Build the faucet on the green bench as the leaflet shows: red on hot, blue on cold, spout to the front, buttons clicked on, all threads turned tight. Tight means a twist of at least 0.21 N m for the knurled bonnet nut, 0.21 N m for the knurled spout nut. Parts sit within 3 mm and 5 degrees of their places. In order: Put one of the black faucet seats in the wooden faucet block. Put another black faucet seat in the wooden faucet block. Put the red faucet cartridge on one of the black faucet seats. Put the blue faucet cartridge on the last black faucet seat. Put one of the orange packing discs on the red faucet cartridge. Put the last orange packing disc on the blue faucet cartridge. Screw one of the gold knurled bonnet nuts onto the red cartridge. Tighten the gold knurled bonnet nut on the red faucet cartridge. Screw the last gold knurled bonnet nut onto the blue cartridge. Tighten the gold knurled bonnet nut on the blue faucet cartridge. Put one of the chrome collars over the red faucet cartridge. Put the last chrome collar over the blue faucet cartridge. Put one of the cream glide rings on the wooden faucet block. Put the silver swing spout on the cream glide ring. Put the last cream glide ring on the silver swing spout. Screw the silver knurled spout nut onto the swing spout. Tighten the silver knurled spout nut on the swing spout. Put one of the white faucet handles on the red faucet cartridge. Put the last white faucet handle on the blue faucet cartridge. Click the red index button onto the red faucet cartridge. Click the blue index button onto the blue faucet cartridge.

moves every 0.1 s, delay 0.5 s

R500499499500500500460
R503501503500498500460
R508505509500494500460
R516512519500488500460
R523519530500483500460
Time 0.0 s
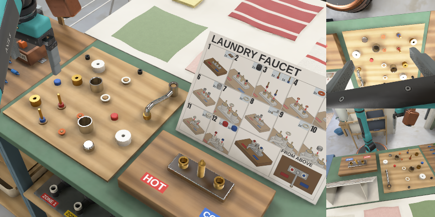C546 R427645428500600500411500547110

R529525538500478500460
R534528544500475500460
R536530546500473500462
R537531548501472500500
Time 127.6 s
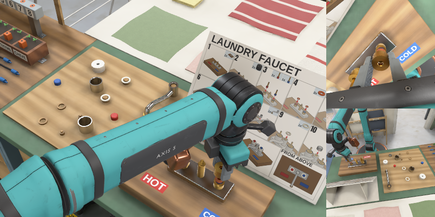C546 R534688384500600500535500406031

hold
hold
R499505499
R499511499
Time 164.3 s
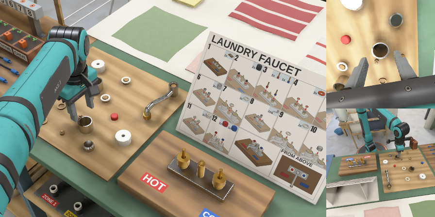C546 R444698440500600500442500418052

R501523499
R501528499
R500526498
R500521498
R500513499
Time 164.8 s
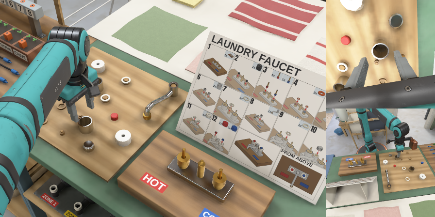C546 R444698439500600500442500418052

R500507499
R500503499
hold
hold
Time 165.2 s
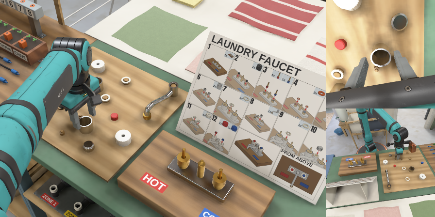C546 R445707439500600499442499418052

R500498499501500500477
hold
hold
hold
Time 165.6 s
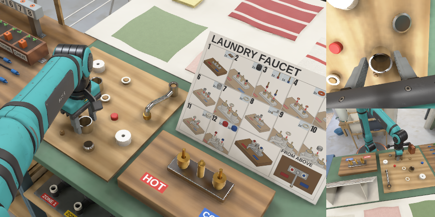C546 R445711439500600500442500418052

hold
hold
R500490499
R500480499
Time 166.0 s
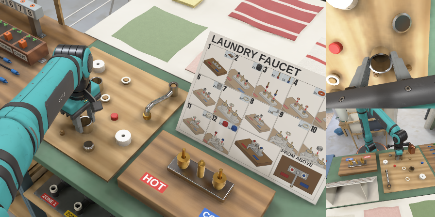C546 R445711439500600500442500418040

R501463499
R502451497
R508442494
R515439490
R527443483
R538450477
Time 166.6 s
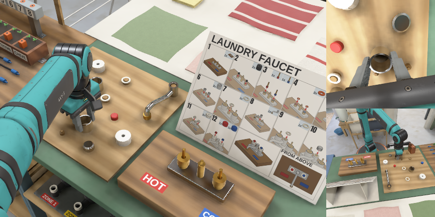C546 R445708439500600500442500418040

R547462471
R553472468
R556480465
R558486464499500499500
